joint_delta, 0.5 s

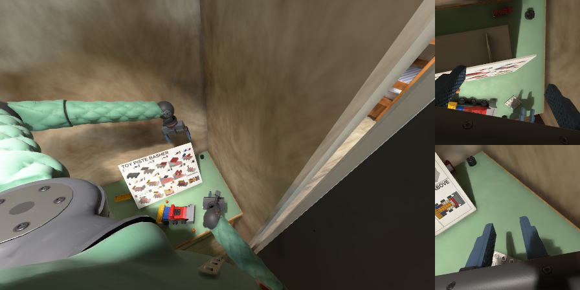R joints 5 11 -67 107 -34 -59 54, 487 228 97, 76 35 -54, 41 -91 -2, 35. L joints 69 83 -88 117 81 -66 64, 606 509 325, 11 -12 -99, 48 -86 16, 110. Torso joints 903. Base. Head 25 45. Camera 130 42 914, 64 30 -71, 42 -91 0

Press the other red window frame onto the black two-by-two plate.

R499500499501498500501500 L511375447343419458780500 B500500500 E499500
